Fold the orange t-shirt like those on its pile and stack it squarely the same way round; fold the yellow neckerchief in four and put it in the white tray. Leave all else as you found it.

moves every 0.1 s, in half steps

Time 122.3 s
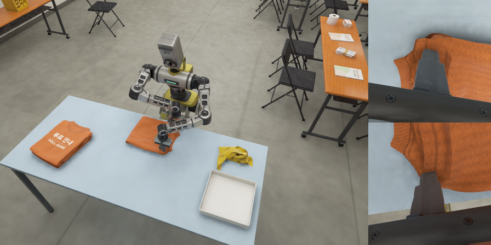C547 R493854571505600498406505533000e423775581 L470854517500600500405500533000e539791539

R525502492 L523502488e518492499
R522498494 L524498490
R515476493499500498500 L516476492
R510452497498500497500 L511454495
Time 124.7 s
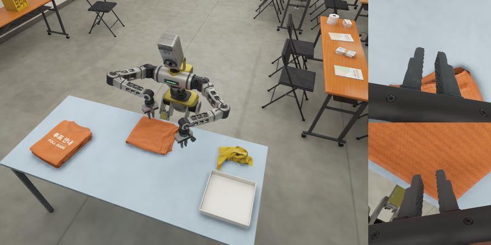C547 R443831575500600500416500446019e380766607 L504831510500600500416500446022e567782544

R460498466501462502500 L496498528500464500500
R460498466500462500505 L495500531500464500500
R460500466500464500500 L494500532502464499500
R460498466500464500500 L494498532502464499504
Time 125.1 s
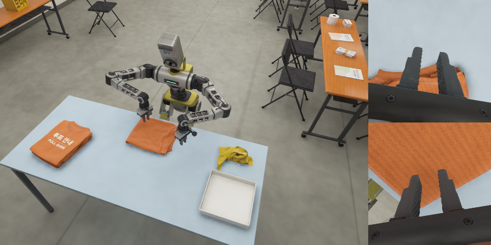C547 R435831568500600500433500426024e377767610 L503831517500600500433500426026e569781545

R460498466498462501500 L495500531500464500500
R461498467498462501504 L495500531500462500500
R463498466500464500500 L495498531500462500500
R462498465500464500503 L495498531500464500505
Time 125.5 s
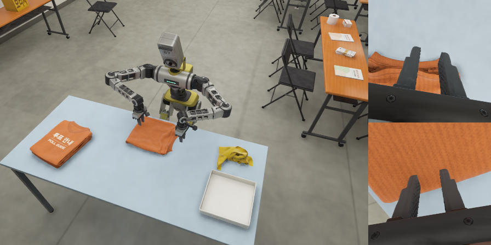C547 R427831560500600500456500410031e376769611 L502831523500600500456500410031e570781545

R460498466500464500500 L495498531500464500500
R460498466500462500500 L494498532500464500500e501492502
R460498466498462501500e502500499 L493498530501464502500
R465500465498464501504e502502496 L493498530501462502505
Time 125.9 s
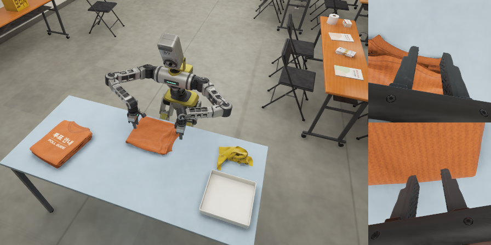C547 R418830553500600500482500402035e376770611 L500830530500600500482500402036e571780545

R484498463497464499500e510502485 L481500535500464500500
R506502459496464500500 L467504541496466498500
R516502457495464499500 L459502544495466499500
R517504459495466499505 L460502545495464499504
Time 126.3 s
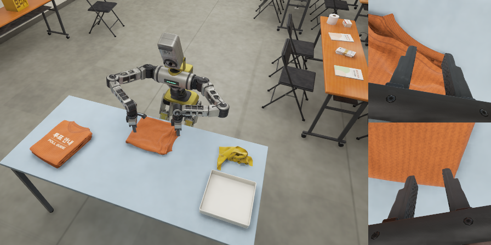C547 R419831544501600497508497400040e379771607 L493830538501600497508497400040e566779543

R517502459495466499500 L459502544495464499500
R516502457493464500500 L460502543495464499500
R516502457493464500500 L460502543496464500500
R517502459495466499504 L460502545496466500504
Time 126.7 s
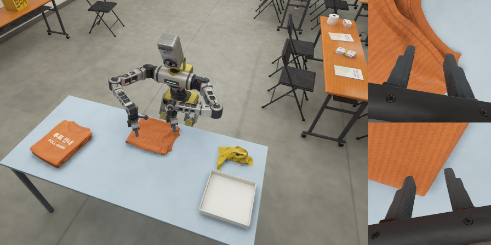C547 R423831535503600494534493406044e383773602 L484831548504600493534492406044e555778540

R517502459495466499500 L460502545496466498500
R516502457495466499500 L459502544496464498500
R515500458495466499500 L459502544496464500500
R515500463495468499500 L464502541496468500500
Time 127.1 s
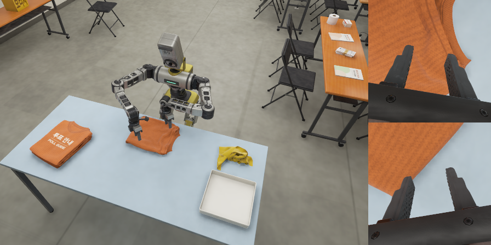C547 R426831526506599491556489418044e389775596 L476831557507599491556489418044e542778538

R510502478495480499500 L478500525497480499500
R504502491497492499503 L492500510500492500503
hold
hold
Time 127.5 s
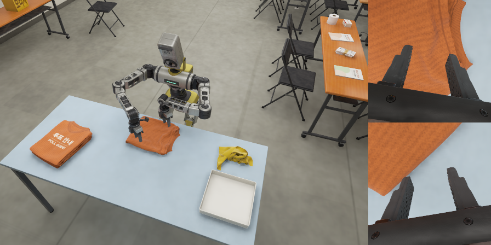C547 R427831524507599490561488422047e391776595 L474831559508599491562488422047e537778538

hold
hold
B500500502
B500500507
B500500514
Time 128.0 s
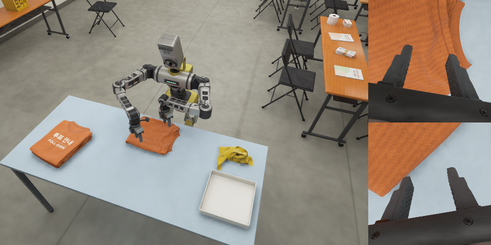C547 R429831524508599490562488423047e391776594 L475831559508599491562488423047e538778539

B500500521
R503500501 L502500499 B500500529
B500500536
R502500499 B500500543
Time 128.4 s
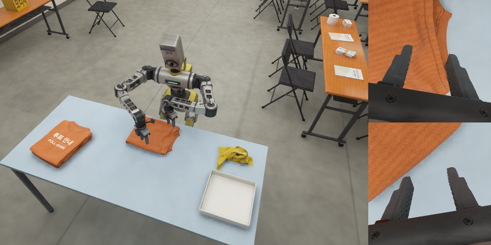C547 R441832518508599491569488429047e396776586 L483831558508599492569488429047e547778543

B500500549
R502500499 B500500555
B500500560
B500500565
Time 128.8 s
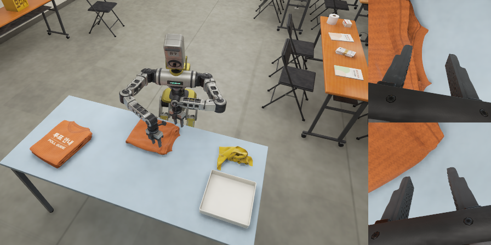C547 R463831511510599493580488442047e407776571 L498831558510599493580488442047e562778553

B500500570
B500500575
L503500501 B500500578
B500500580
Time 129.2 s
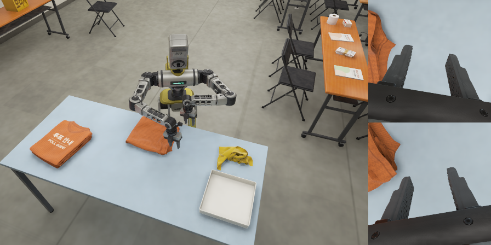C547 R493832508511599495591488461047e425776554 L518831561511599496591488461047e581778571

B500500582
B500500584
R503500501 B500500585
B500500585
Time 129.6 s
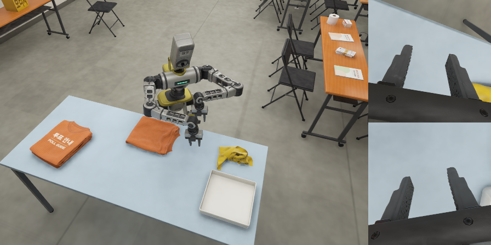C547 R528832513512599498598488485047e450776541 L538832571512599498598488485047e597778595

B500500585
B500500584
B500500581
B500500579
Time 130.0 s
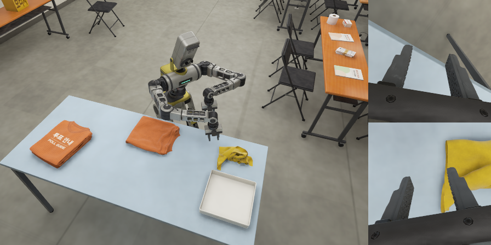C547 R559832526512599501599488510047e477776534 L555832584512599501599488510047e606778623

B500500576
B500500572
R499498498 B500500567
L499500498 B500500563
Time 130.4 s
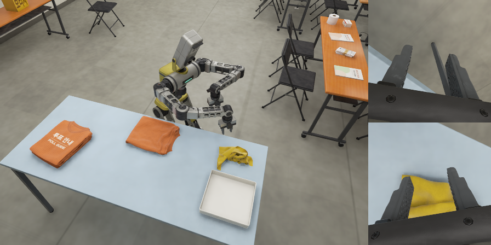C547 R582831543512599503595488530047e502776533 L566831599511599504595488530047e608778648

B500500558
R498500501 B500500552
B500500545
R499500498 B500500539
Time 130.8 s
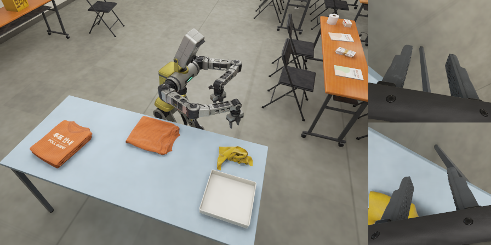C547 R596831558511599505589488544047e519775536 L572832610511599505589488544047e606778666

B500500532
B500500525
R499500498 L499500498 B500500517
B500500510
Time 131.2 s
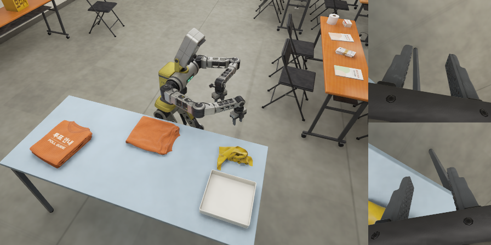C547 R602831565511599506586488550047e527775538 L574832616510599506586488550047e604778675

R499500498 B499500504
B494500500
B485500499
B475500500
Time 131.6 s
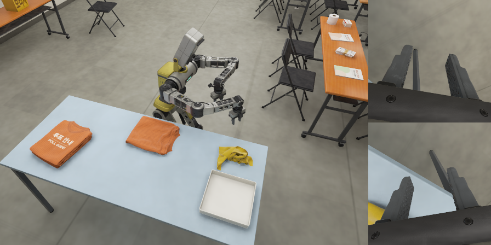C547 R599832567511599506586488550047e525775540 L571832617510599506586488550047e601778677

B467500501
B459500501
B452500500
B445500500
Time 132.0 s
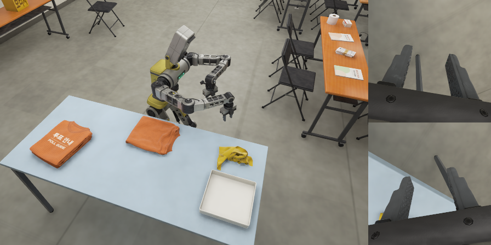C547 R583831576511599506586488550047e511776548 L555832627510599506586488550047e587778685

B440500500
B436500500
B433500500
B430500501
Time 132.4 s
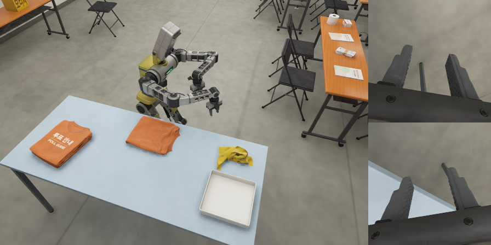C547 R559831590511599506586488550047e487776561 L530832641510599506586488550047e563778699

B429500501
B429500500
B431500500
B433500500
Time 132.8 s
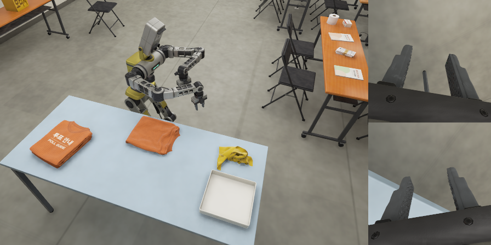C547 R532831605511599506586488550047e461775577 L504831656510599506586488550047e536778714

B436500500
B441500500
B446500501
B453500501
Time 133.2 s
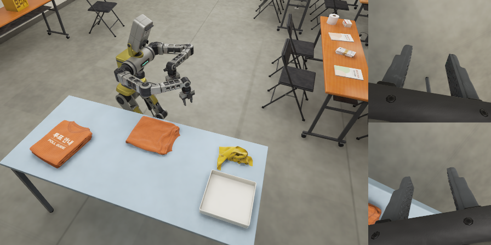C547 R511831617511599506585488550047e439775589 L482831668510599506585488550047e514778727

B460500500
B468500500
B477500500
B486500500
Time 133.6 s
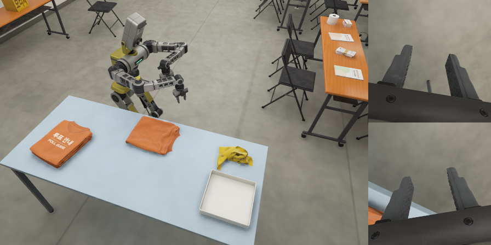C547 R500831624511599506585488550047e426775596 L471831674510599506585488550047e501778734

B494500499
B499500494
B500500485
B500500473
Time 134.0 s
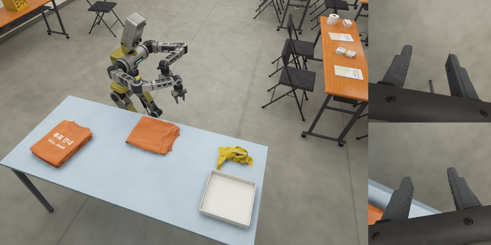C547 R497831621511599506587488548047e423775597 L470832672510599506587488548047e501778732

R497500499 B500500462
L499500498 B500500452
R498500497 B499500443
B499500435
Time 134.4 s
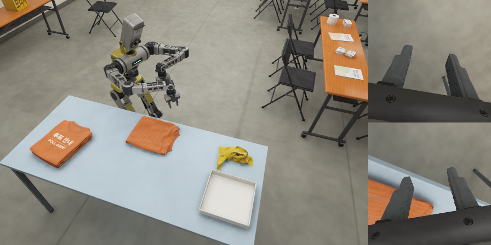C547 R483831605512599504593488534047e408776593 L464832660511599504593488534047e504778717

B500500429
L499500498 B500500425
B500500422
B500500421
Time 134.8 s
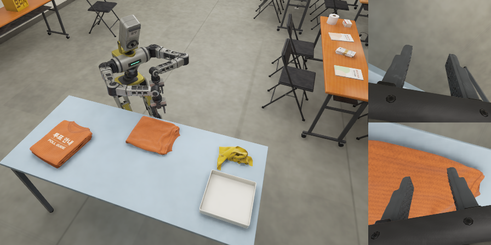C547 R458831586512599501598488512047e382775591 L452832644512599502599488512047e503778691

B500500421
B500500423
B500500426
B500500432
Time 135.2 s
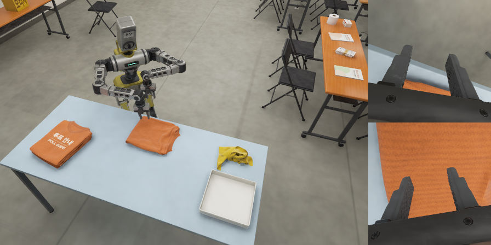C547 R430831574512599498599487490047e357775595 L437832631512599499599488490047e497778665

B500500439
B500500447
B500500457
B500500467
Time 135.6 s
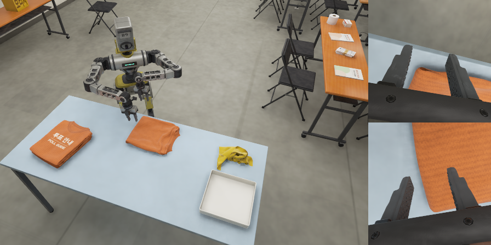C547 R410831569512599497596487475047e340775602 L426832625512599497596488475047e489778647

R503500501 L503500501 B500500478
B500500489
R503500501 B506500497
B520500500
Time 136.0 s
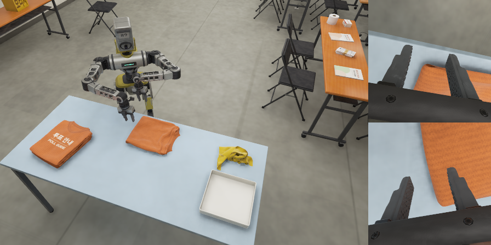C547 R407831567512599496595487472047e336776603 L424831623512599497595488472047e487778643

B536500501
B547500500
B551500500
B547500500
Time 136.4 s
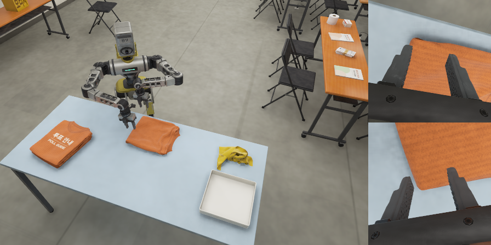C547 R411831548512599496595488472047e340775586 L429832603512599497595488472047e492778625

B537500500
B521500500
R499498503
hold
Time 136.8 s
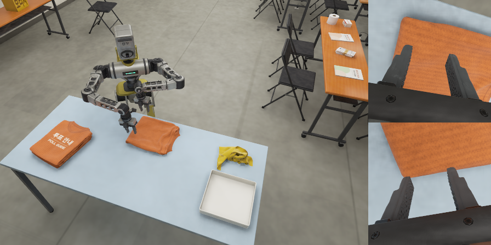C547 R413831540512599496595488473047e343776575 L431832595511599497595488473047e494778615

L499498503
hold
hold
hold
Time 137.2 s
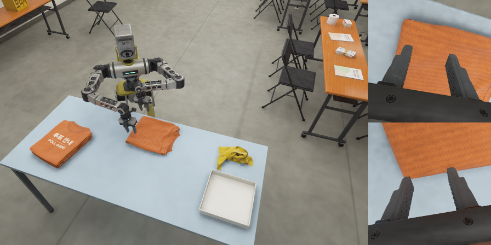C547 R413831540512599496595488473047e343776576 L431831596512599497595488473047e494778616

R488524503500502500500 L492524502500502500500
R477548505500504500500 L483548503500504500500
R469560507500504500500 L479560504500506500500
R472558508500504500500 L480558505
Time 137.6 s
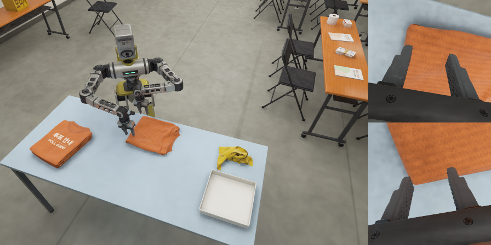C547 R408841541512599496595488470047e339779576 L427841596512599497595488470047e492782614

R472558508500504500500 L483558506500504500500
R474556507500504500500 L482556504500504500500
R483542503 L488542503
R494528501 L496528500498502501500
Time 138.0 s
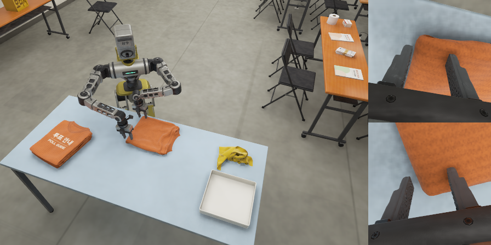C547 R404851542512599496594487468047e334784576 L424851597512599496594488468047e489789612

R500520500 L500520500
R500520500 L500520500
R500520500 L500520500
R500518500 L500518500
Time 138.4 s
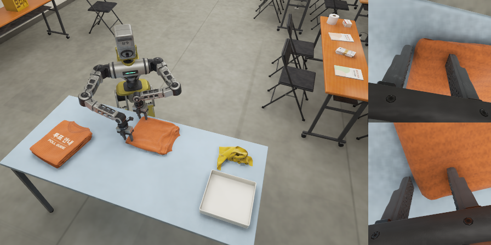C547 R404856542512599496594487468047e334787576 L424856597511599496594488467047e489791612

R500512500 L500510500
L500504500
hold
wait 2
R500502500 L500502500
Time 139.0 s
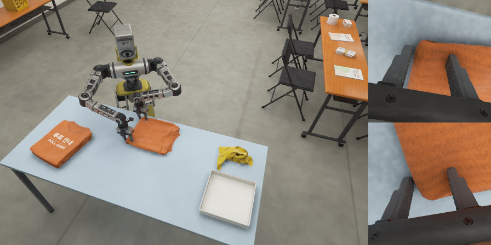C547 R404857542512599496594487468047e334787576 L424857597511599496594488467047e488792613

R500504500 L500504500
hold
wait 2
R500504500 L500502500
R500506500 L500504500
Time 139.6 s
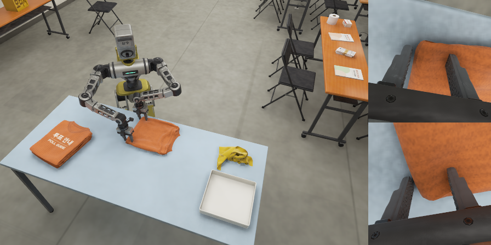C547 R404857542512599495594487468047e334788576 L424857597511599496594488467047e488792613

hold
hold
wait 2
R500504500 L500504500
R500506500 L502506499
